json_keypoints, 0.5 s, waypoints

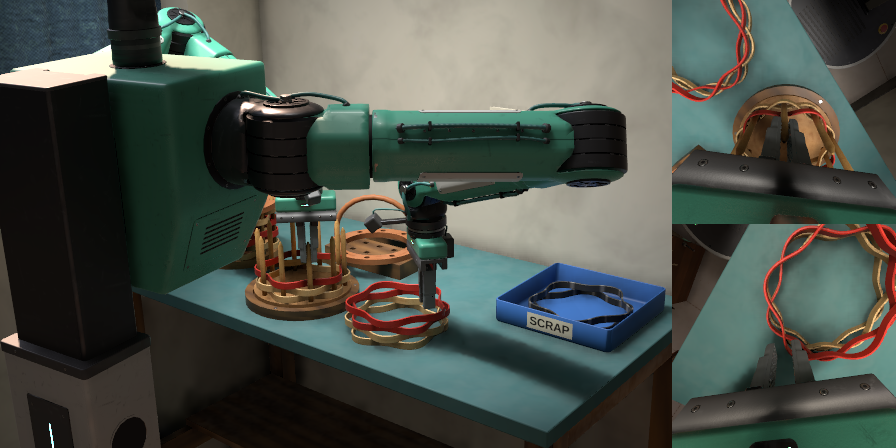R 428 -260 87, 0 0 -100, 74 68 0, 20. L 431 -3 120, -1 0 -100, -58 82 0, 9. Base. Camera -890 -1016 746, 77 55 -32, 57 -82 -4
{"right": {"points": [428.4, -259.3, 206.8, 413.5, -273.3, 86.9, 442.8, -246.4, 86.7]}, "left": {"points": [431.8, -2.3, 240.1, 422.3, 8.9, 120.2, 438.9, -14.6, 120.1]}, "base": [0.0, 0.0, 0.000]}

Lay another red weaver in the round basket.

{"right": {"points": [428.1, -259.5, 207.8, 413.3, -273.4, 87.8, 442.6, -246.5, 87.7]}, "left": {"points": [431.2, -2.4, 246.4, 424.6, 5.3, 126.4, 436.3, -11.3, 126.4]}, "base": [0.1, 0.1, 0.000]}
